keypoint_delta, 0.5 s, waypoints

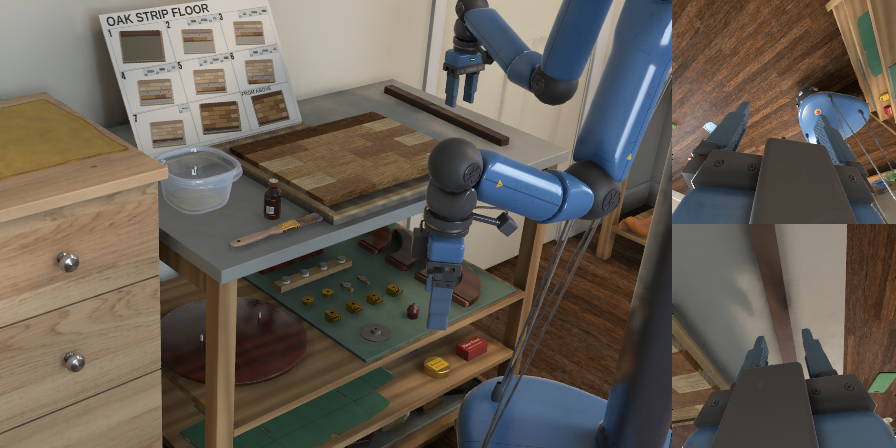R 353 763 2217, 0 100 1, 79 0 62, 50. L 200 739 1223, 0 100 0, 7 0 100, 94. Base. Camera 1626, 3 45 89, 100 -7 0

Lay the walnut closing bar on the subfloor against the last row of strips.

R470533538506499506490500493 L500500500 B500500500
